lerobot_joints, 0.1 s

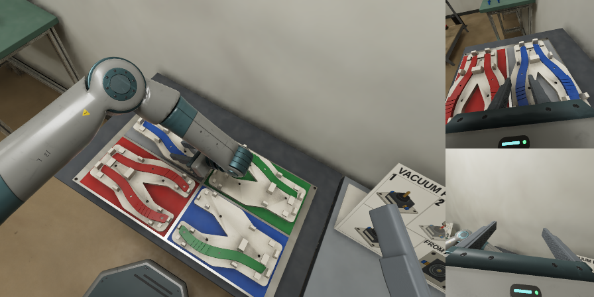R joints 70 60 8 138 -94 86 52, 457 -305 569, 87 50 -7, 47 -85 -24, 128. L joints 100 -3 -128 84 94 -102 -13, 602 122 40, 5 75 -66, 100 -6 0, 48. Torso joints 720. Base. Camera 290 -113 803, 46 14 -88, 49 -86 13
{"right_j1.pos": 70.1, "right_j2.pos": 59.5, "right_j3.pos": 7.9, "right_j4.pos": 138.3, "right_j5.pos": -93.9, "right_j6.pos": 86.3, "right_j7.pos": 52.0, "right_grip.pos": 100, "left_j1.pos": 99.6, "left_j2.pos": -2.6, "left_j3.pos": -127.7, "left_j4.pos": 83.5, "left_j5.pos": 94.2, "left_j6.pos": -101.6, "left_j7.pos": -13.2, "left_grip.pos": 37, "t1.pos": 720.5, "forward.pos": 0.0, "left.pos": 0.0, "turn_left.pos": 0.0}

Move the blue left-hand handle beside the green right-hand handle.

{"right_j1.pos": 70.1, "right_j2.pos": 59.5, "right_j3.pos": 7.9, "right_j4.pos": 138.3, "right_j5.pos": -93.9, "right_j6.pos": 86.3, "right_j7.pos": 52.0, "right_grip.pos": 100, "left_j1.pos": 97.6, "left_j2.pos": -3.0, "left_j3.pos": -128.4, "left_j4.pos": 82.4, "left_j5.pos": 93.0, "left_j6.pos": -100.8, "left_j7.pos": -12.8, "left_grip.pos": 37, "t1.pos": 720.5, "forward.pos": -0.1, "left.pos": 0.0, "turn_left.pos": 0.0}
